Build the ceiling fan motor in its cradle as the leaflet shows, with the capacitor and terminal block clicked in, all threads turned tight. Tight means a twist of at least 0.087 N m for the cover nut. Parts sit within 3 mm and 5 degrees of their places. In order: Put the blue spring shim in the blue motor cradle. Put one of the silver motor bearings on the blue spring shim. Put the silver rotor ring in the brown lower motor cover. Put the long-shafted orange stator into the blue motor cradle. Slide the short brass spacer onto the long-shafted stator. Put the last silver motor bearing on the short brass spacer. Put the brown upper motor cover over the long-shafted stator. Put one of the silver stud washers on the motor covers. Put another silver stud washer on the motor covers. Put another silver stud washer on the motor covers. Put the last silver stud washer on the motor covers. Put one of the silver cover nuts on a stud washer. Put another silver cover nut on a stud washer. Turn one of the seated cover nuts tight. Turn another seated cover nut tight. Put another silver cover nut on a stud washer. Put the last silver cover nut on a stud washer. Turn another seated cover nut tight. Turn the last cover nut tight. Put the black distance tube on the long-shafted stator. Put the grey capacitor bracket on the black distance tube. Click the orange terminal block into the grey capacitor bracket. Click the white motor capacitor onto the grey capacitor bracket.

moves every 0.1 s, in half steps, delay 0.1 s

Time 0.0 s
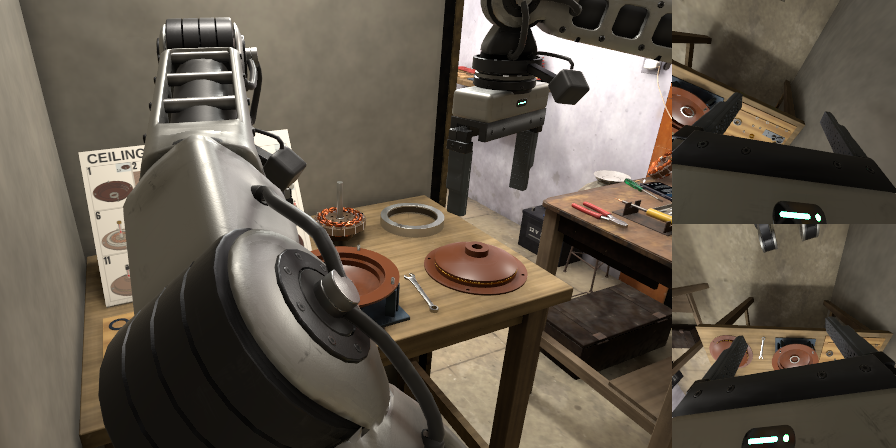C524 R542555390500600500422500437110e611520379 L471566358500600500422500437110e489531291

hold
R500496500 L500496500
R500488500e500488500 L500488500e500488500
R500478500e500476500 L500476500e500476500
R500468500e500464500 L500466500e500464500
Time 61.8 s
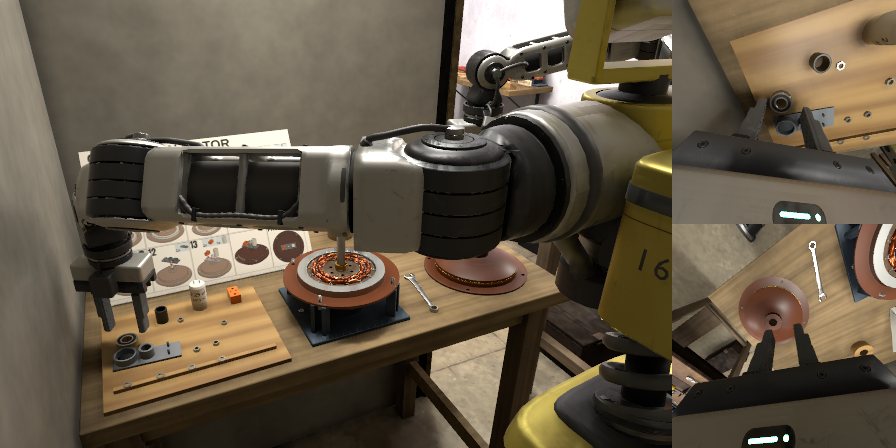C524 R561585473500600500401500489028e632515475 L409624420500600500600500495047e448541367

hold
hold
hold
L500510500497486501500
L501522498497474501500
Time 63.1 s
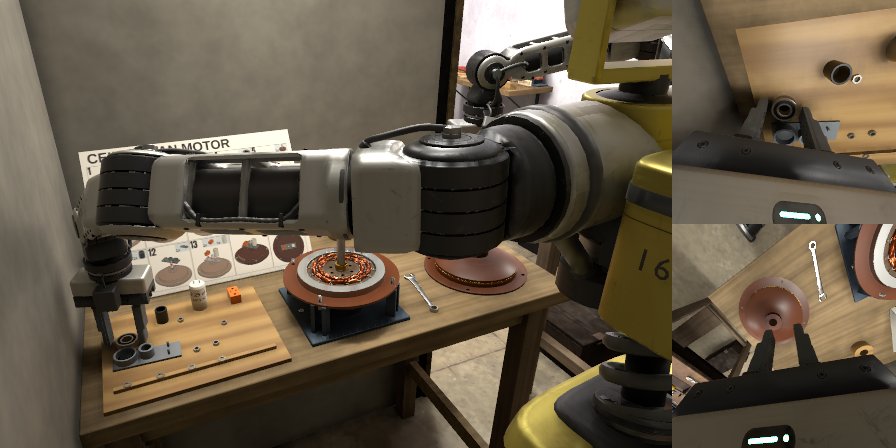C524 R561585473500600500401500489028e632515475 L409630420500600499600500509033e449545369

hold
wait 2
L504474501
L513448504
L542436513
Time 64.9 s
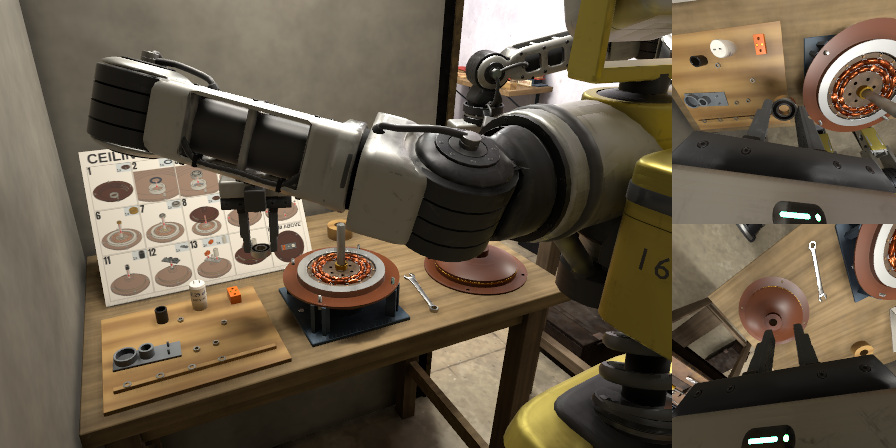C524 R561585473500600500401500489028e632515475 L467596440500600499600501509033e451523371

L598460535
L599464533
L597468533
L580478527
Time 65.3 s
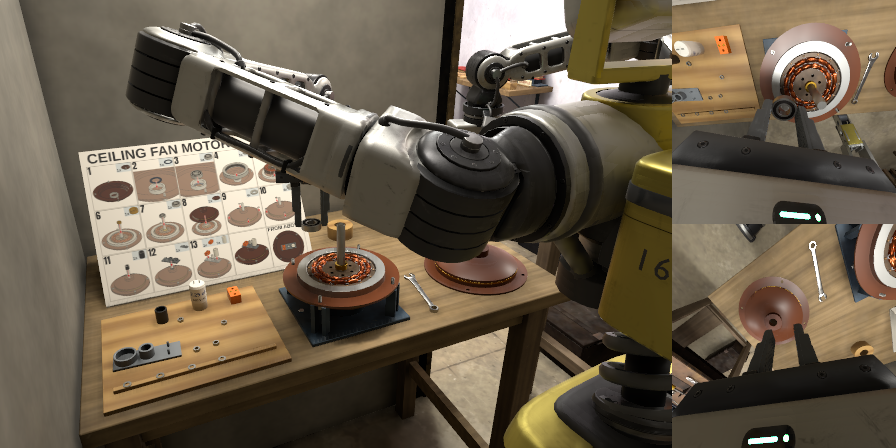C524 R561585473500600500401500489028e632515475 L488588447500600499600501509033e457518383

L557486520
L528494511
hold
L500500500
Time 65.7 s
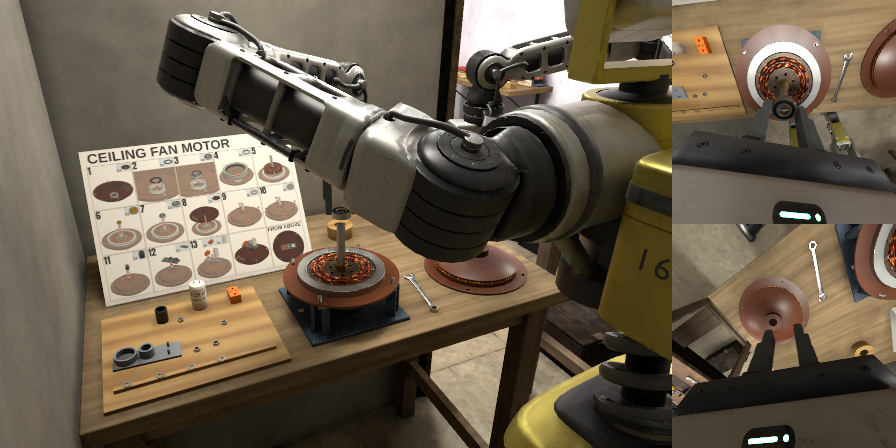C524 R561585473500600500401500489028e632515475 L499586451500600499600500509033e462516391

hold
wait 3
L498512499
L498524499e499504502
L498526499
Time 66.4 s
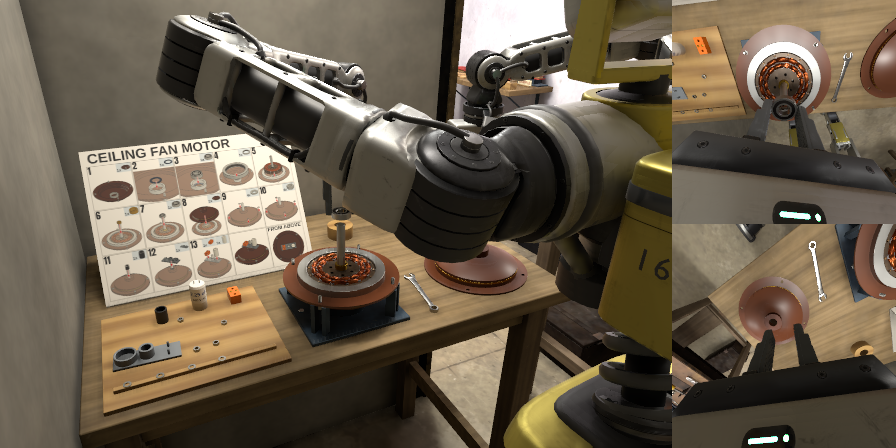C524 R561585473500600500401500489028e632515475 L498587451500600499600500509033e462516391

L500520500
L500520500
L500520500
L500514500
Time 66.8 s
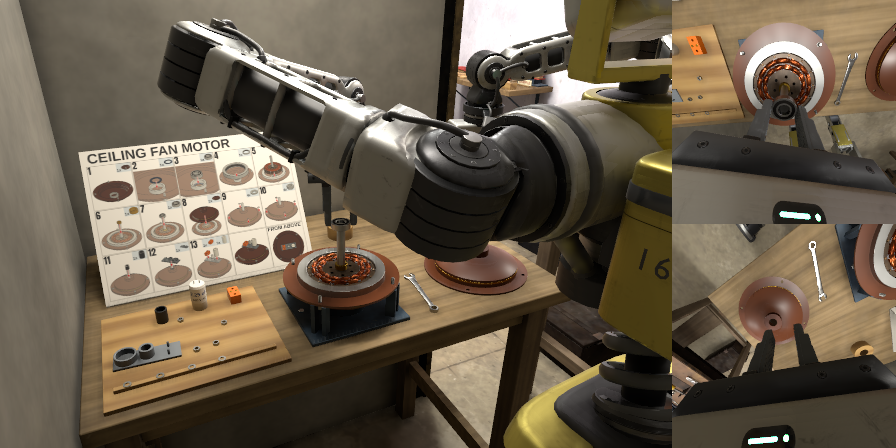C524 R561585473500600500401500489028e632515475 L498592451500600499600500509033e462518392

L500504500502500501500
L500500500
hold
L500504500
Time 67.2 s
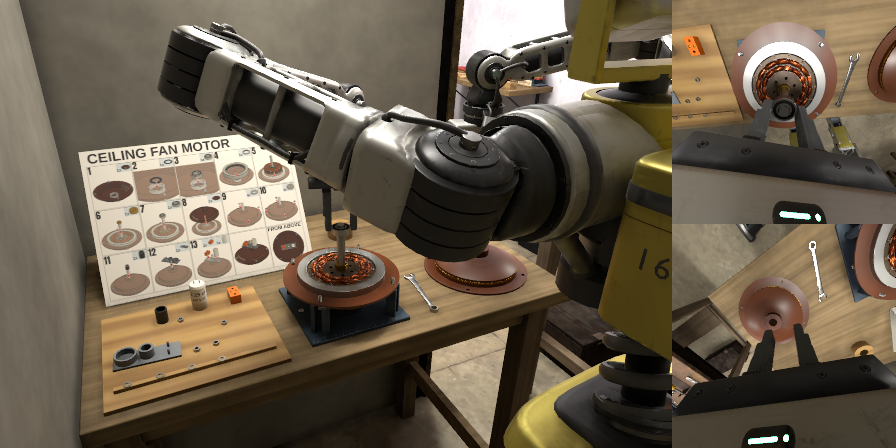C524 R561585473500600500401500489028e632515475 L498593451500600500600500509033e462518392

L500524500
L500546500
L500560500
L500560500
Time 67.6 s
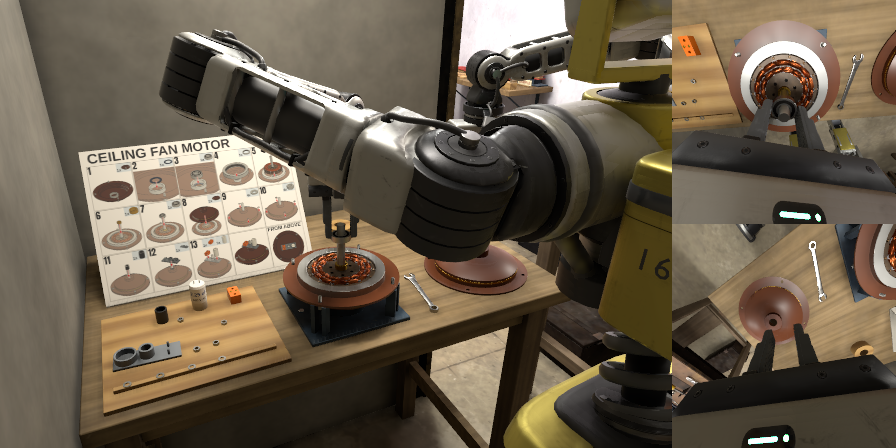C524 R561585473500600500401500489028e632515475 L498599451500600500600500509033e462521393

L500548500
L500530500
L500514500
hold
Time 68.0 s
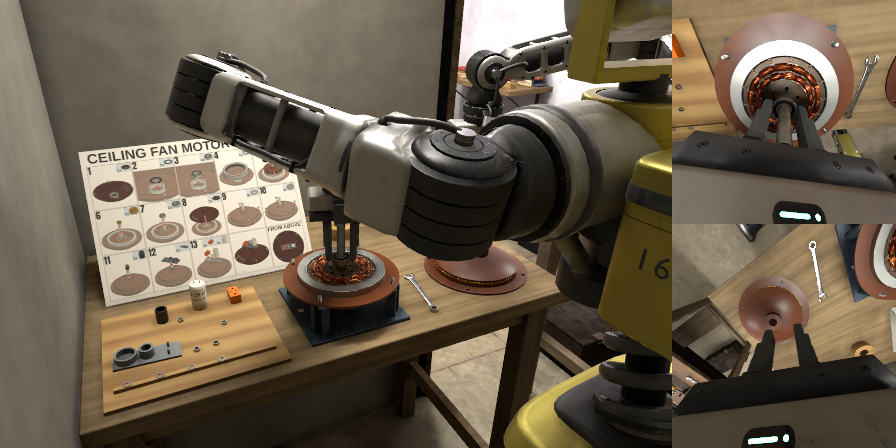C524 R561585473500600500401500489028e632515475 L498609451500600500600500509033e462526395

hold
L500502500500500500510
L500502500500500500509
hold
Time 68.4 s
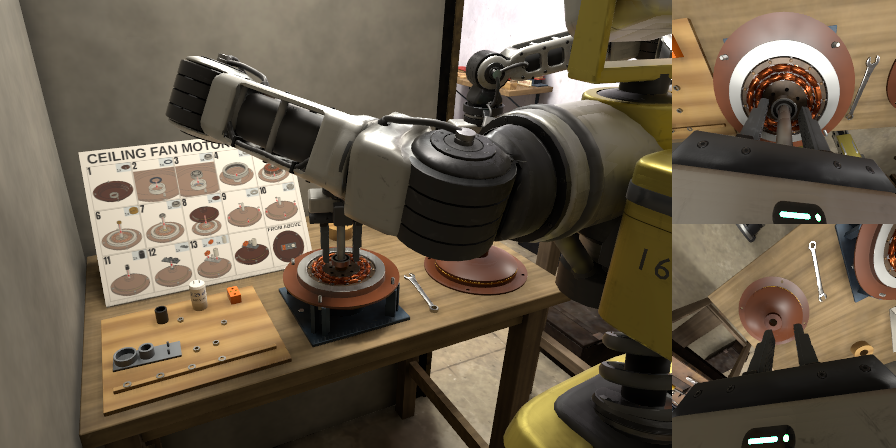C524 R561585473500600500401500489028e632515475 L498609451500600500600500509042e462526395

hold
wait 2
R506512508500500500506 L500472500
R513530519500500500517 L498444499
R521560527 L495424496e498458480
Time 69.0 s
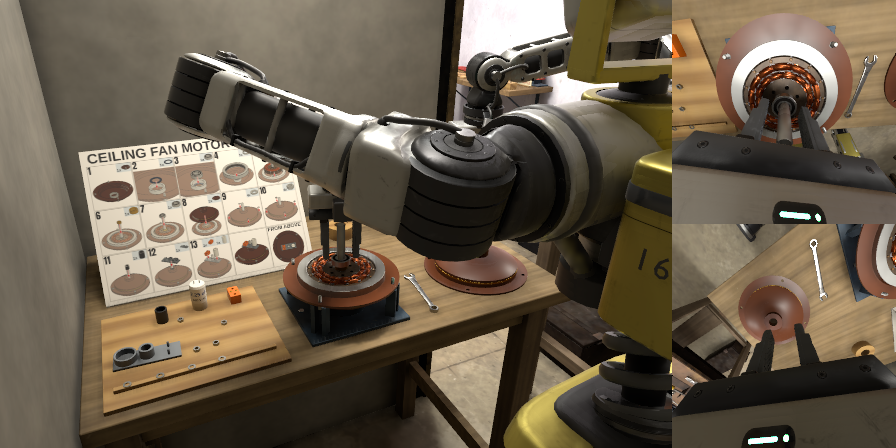C524 R563588475500600500401500489045e633517475 L498604451500600501600500509042e461524394

R523586533500500500511 L490418491e496454474
R527596536 L476410482
R527594536500500500505 L463412472
R521576527 L442438457
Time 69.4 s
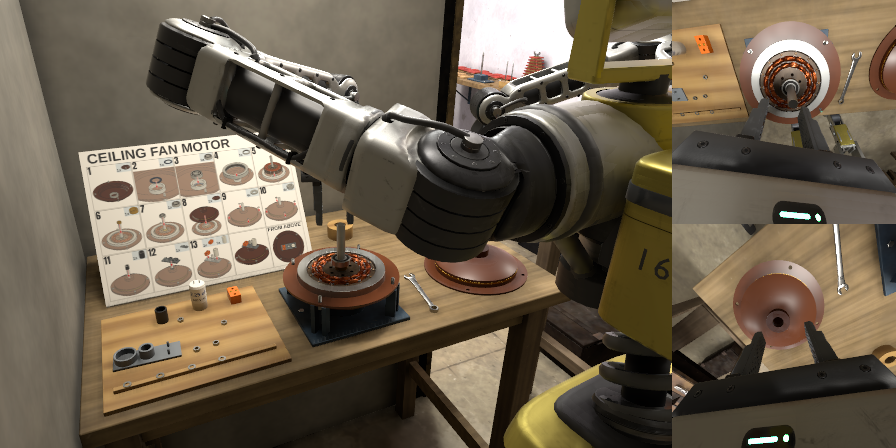C524 R567605482500600500401500489061e635524476 L494587448500600501600500509042e460516388

R515554519 L427466446
R507528511 L417494436498500499500
L414510433
L414516435e475522412
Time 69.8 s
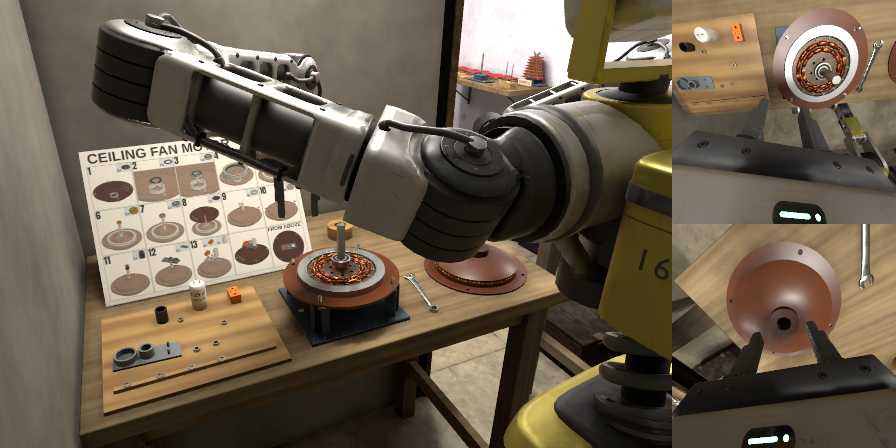C524 R570615485500600500401500489061e635530477 L479581436500600500600500509042e453516372

L414516435e482522417
L415514436e488526419
L415514436e493528422
L415516436
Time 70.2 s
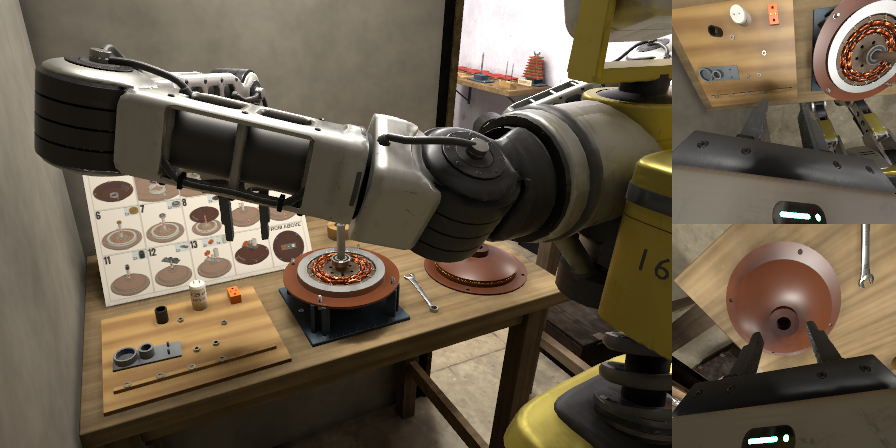C524 R570615485500600500401500489061e635530477 L460585422500600500600500509042e449521353

L419514439
L434512450
L454508465
L476504482
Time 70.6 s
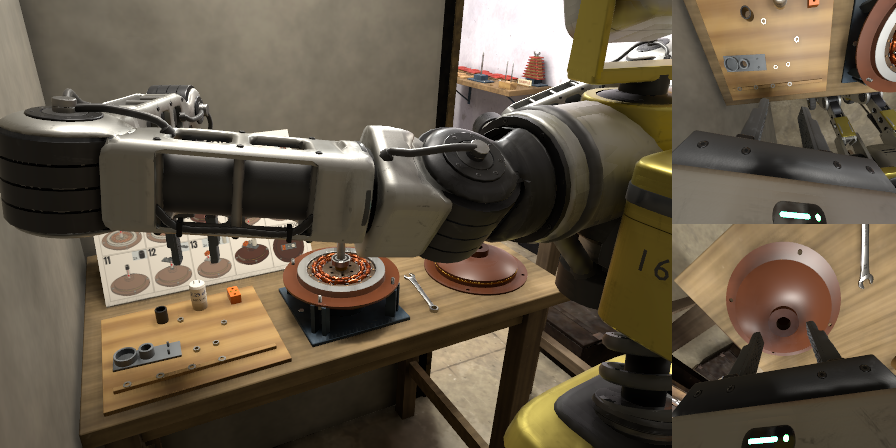C524 R570614485500600500401500489061e636530477 L445587410500600500600500509042e449528339

hold
hold
hold
R501520498
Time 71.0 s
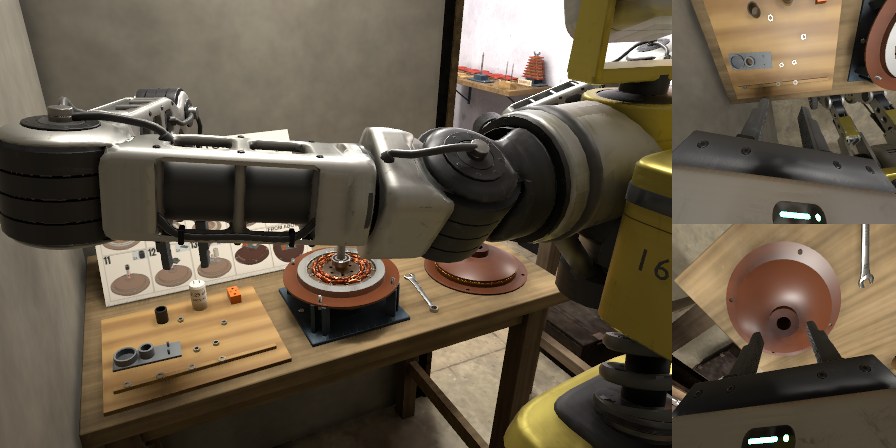C524 R570614485500600500401500489061e635530477 L443588409500600500600500509042e449529337

R501540498e486512504
R501542498
R501532498
R500518500
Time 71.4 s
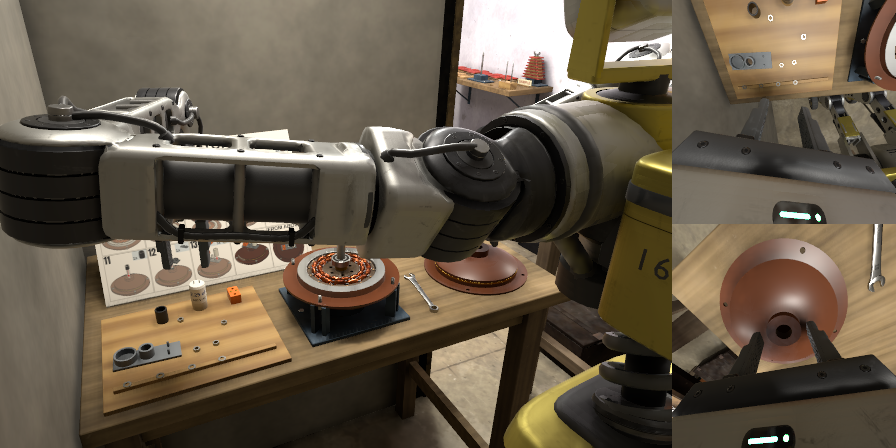C524 R570621485500600500401500489061e634532478 L443588409500600500600500509042e449529337

hold
R500500500
R501500498500500500479
hold
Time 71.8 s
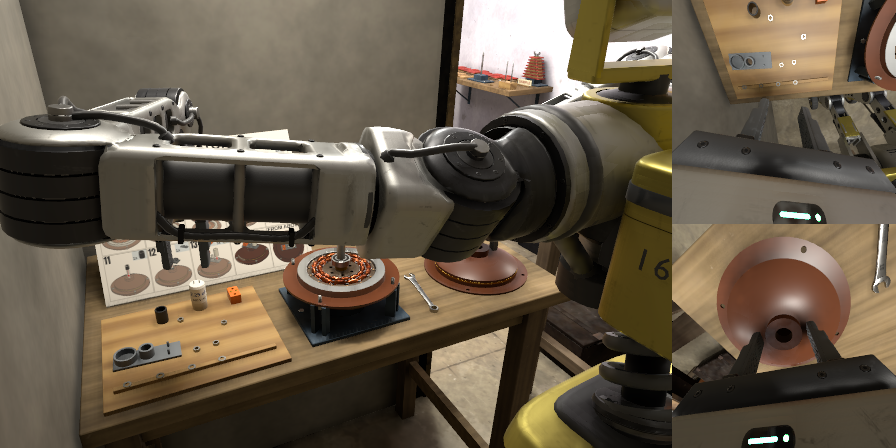C524 R570623485500600500401500489061e633533478 L443588409500600500600500509042e449529337

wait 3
R500500500500500500492
hold
hold
R498478499
R494454498
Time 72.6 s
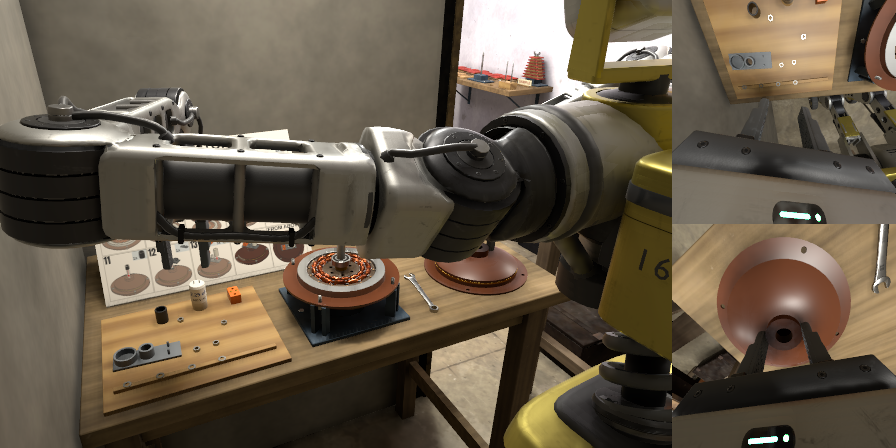C524 R570623485500600500401501489047e633533478 L443588409500600500600500509042e449529337

R479434493
R464424482
R445422474
R434424469
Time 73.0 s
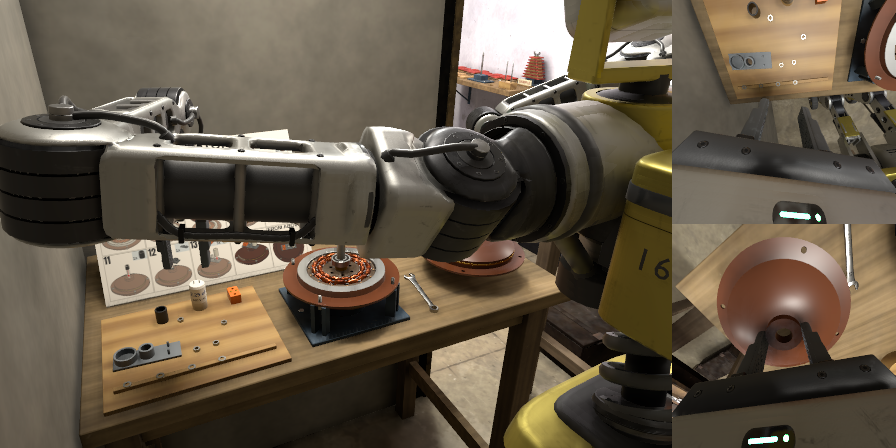C524 R563607481500600500401501489047e630526478 L443588409500600500600500509042e449529337

R429426467e442462498
R427428466e439460495
R427430466e435466492
R427430465e437468488
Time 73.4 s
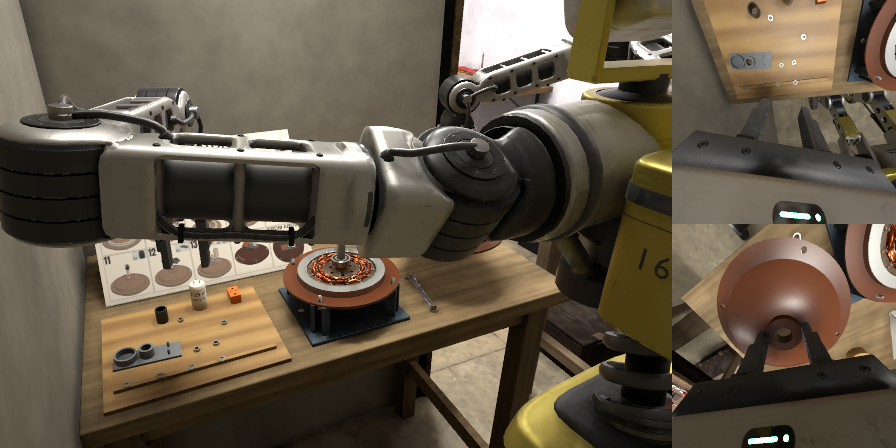C524 R549594475501600500401501489047e620520477 L443588409500600500600500509042e449529337

R425432464499500502500e434466483
R423432463
R423434463
R421438465
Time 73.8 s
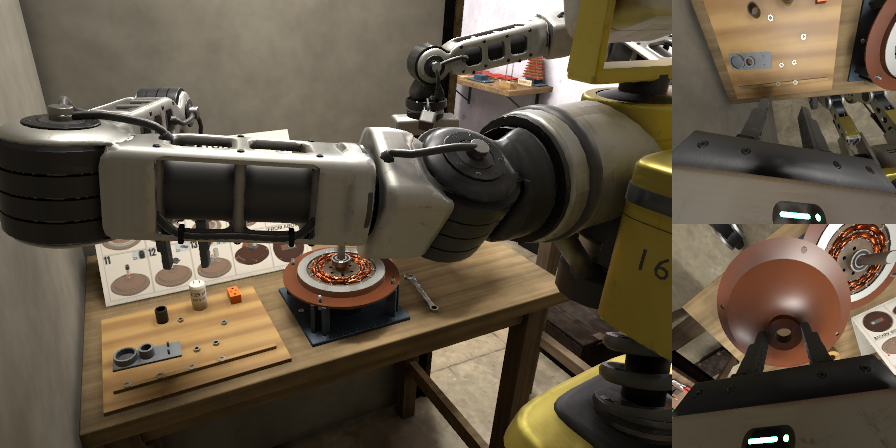C524 R533580467500600500401500489047e606514474 L443588409500600500600500509042e449529337

R416450461
R411464457
R407482456
R409498457
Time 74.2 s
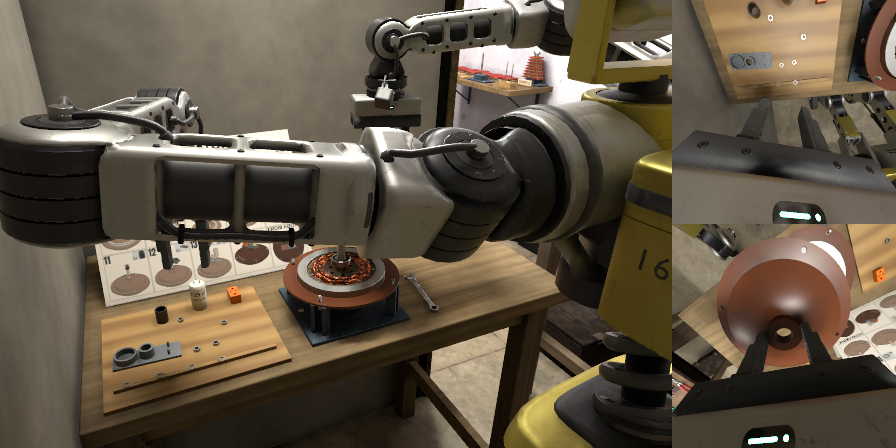C524 R512570458501600500401500489047e584511465 L443588409500600500600500509042e449529337

R420514462
R436528469
R463544484
R487556496e485522495
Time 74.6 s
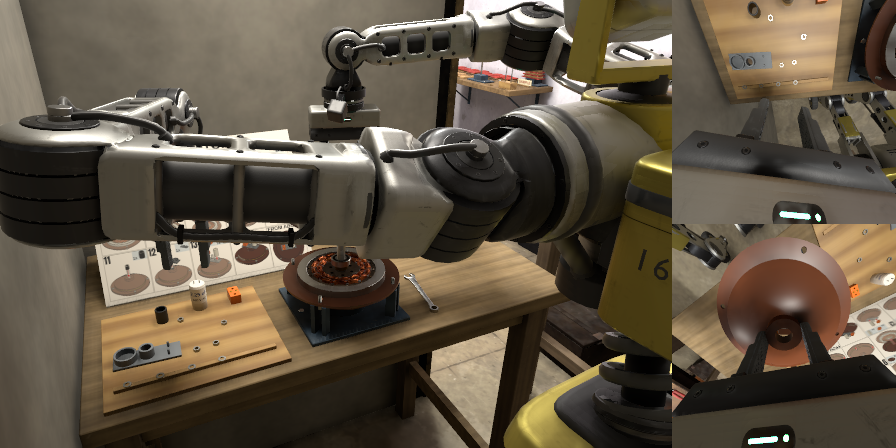C524 R499575451500600500401500489047e572515458 L443588409500600500600500509042e449529337

R499562502
R502562501500498500500
R500564500
R500560500
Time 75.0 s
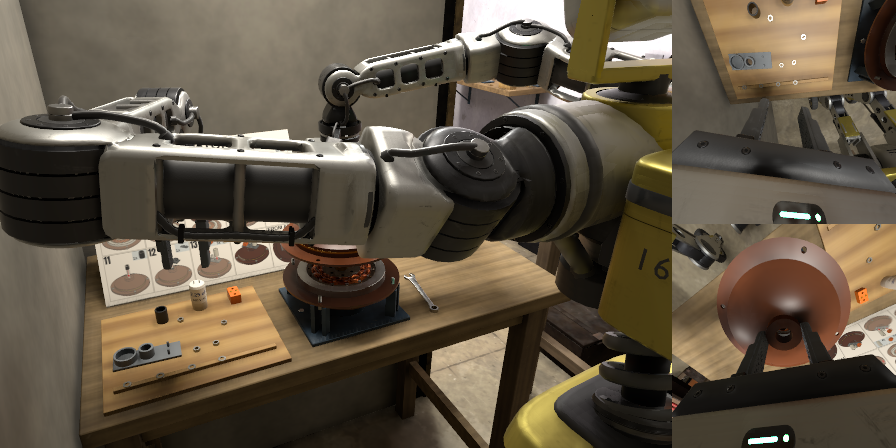C524 R498589451500600500401500489047e569521458 L443588409500600500600500509042e449529337

R502554501
R503542499
R500524500
hold
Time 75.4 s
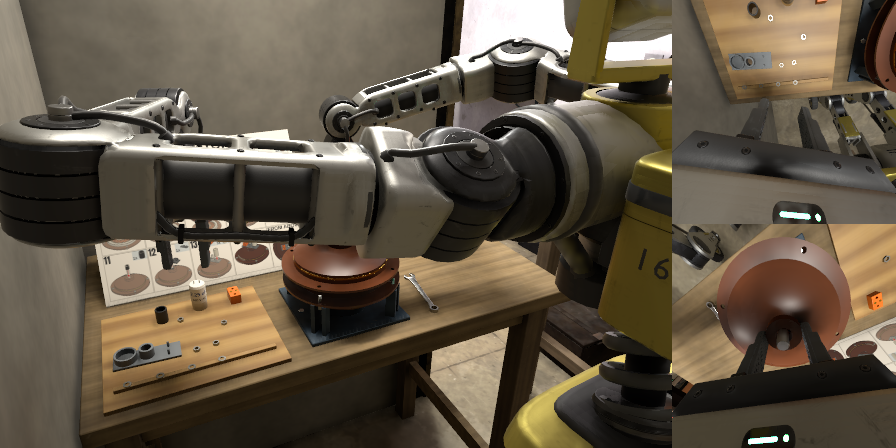C524 R498600451500600500401500488047e568528458 L443588409500600500600500509042e449529337

hold
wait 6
R501498498
R503500499
R503502499
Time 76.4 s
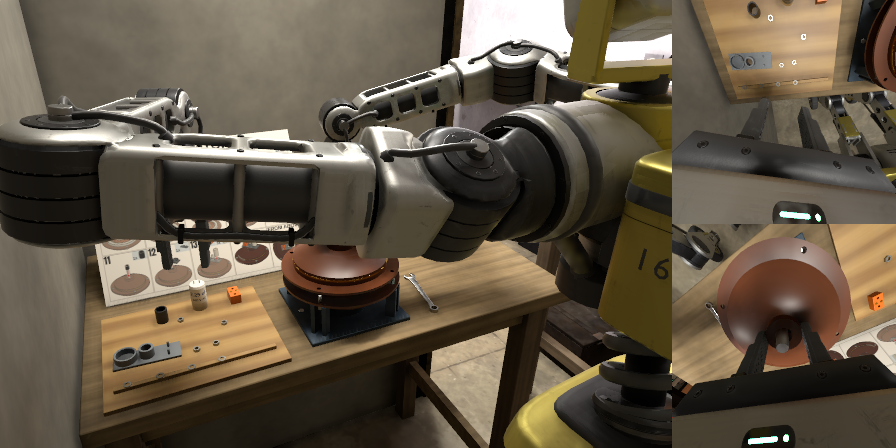C524 R498600451500600500401500489047e568528458 L443588409500600500600500509042e449529337

R502506501
R500508500
R500508500
R500508500
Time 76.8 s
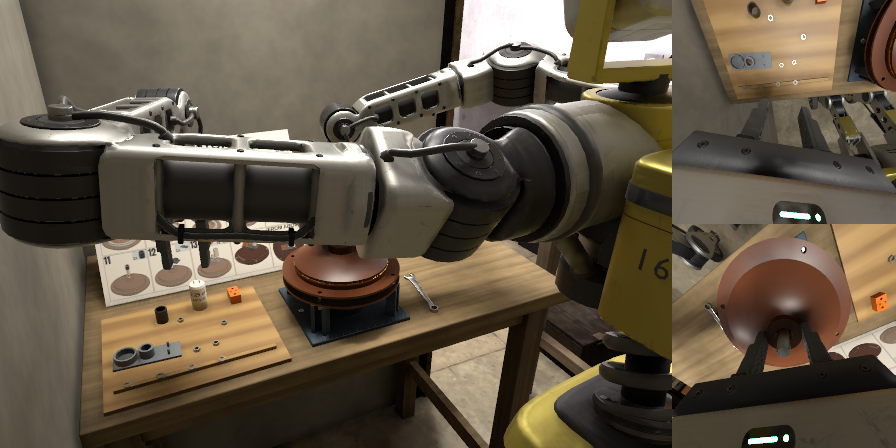C524 R498602451500600500401500489047e568529458 L443588409500600500600500509042e449529337

R500510500
R500510500
R500508500
hold
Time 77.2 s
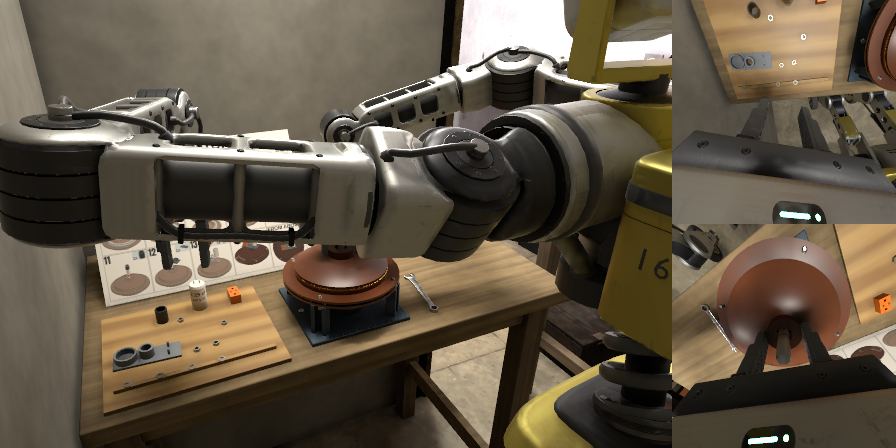C524 R498605451500600500401500488046e568531458 L443588409500600500600500509042e449529337

hold
R500498500500502500500
hold
hold
R500500500500502500512
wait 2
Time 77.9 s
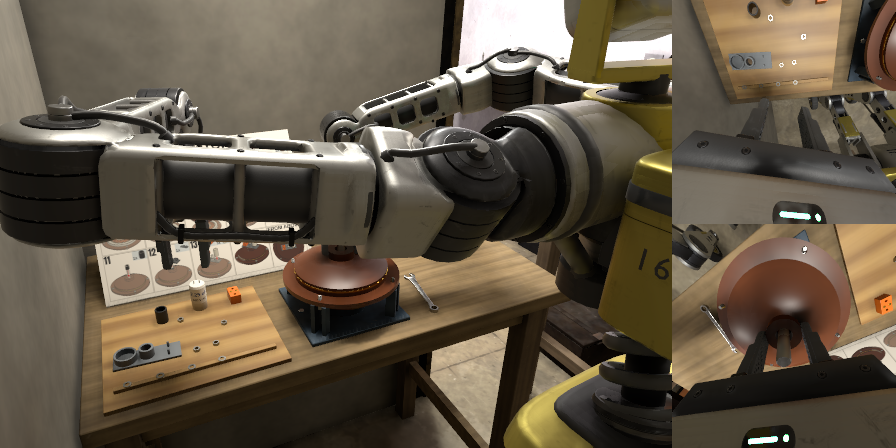C524 R498605451500600500401500489058e568531458 L443588409500600500600500509042e449529337

hold
hold
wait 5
R502474501 L504512501500520500497
R508444502 L508528500500540500500
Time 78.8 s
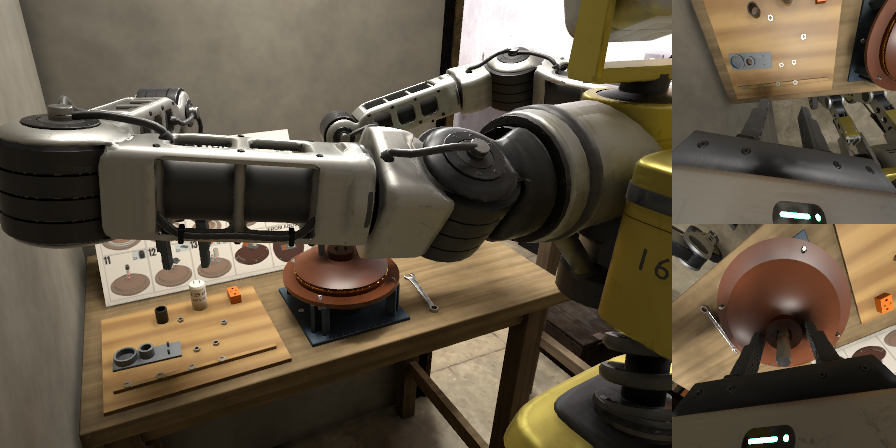C524 R499604451500600500401500489058e568530458 L443589409500600500600500503042e449529337

R522422509 L513554498500560500500
R539418516 L517578499500574500500
R560428529 L517590499500580500500
R578446537e580448538 L519590500500580500486
